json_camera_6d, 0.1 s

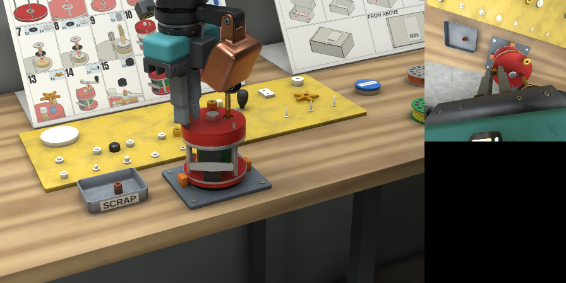R -35 -41 948, 4 89 45, 61 -38 70, 14. Base. Camera 515, -3 -89 -45
{"arm": {"position": [-0.035, -0.041, 0.948], "rotation": [-0.795, -0.248, 0.554, 0.606, -0.379, 0.700], "gripper": 0.014}, "base": [0.000, 0.000, 0.000]}

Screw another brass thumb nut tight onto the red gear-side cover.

{"arm": {"position": [-0.036, -0.039, 0.948], "rotation": [-0.795, -0.255, 0.550, 0.606, -0.379, 0.700], "gripper": 0.009}, "base": [0.000, 0.000, 0.000]}
